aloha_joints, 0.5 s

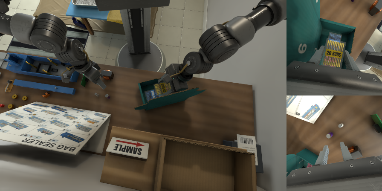R joints 103 36 -105 124 -67 -9 38, 493 -183 873, 25 18 -95, -63 -72 -30, 36. L joints 103 34 -111 108 -46 8 -92, 532 115 878, 9 -46 -88, -98 -19 0, 59. Torso joints 640. Base. Camera 718 28 1456, -26 -1 -97, 6 100 -3
[1.802, 0.590, -1.933, 1.886, -0.797, 0.146, -1.613, 0.54, 1.804, 0.636, -1.834, 2.167, -1.166, -0.159, 0.665, 0.33, 0.640, 0.000, 0.000, 0.000]

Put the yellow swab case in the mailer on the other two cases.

[1.730, 0.581, -1.951, 1.859, -0.763, 0.098, -1.659, 0.51, 1.803, 0.635, -1.834, 2.165, -1.165, -0.158, 0.663, 0.33, 0.640, 0.000, 0.000, 0.000]
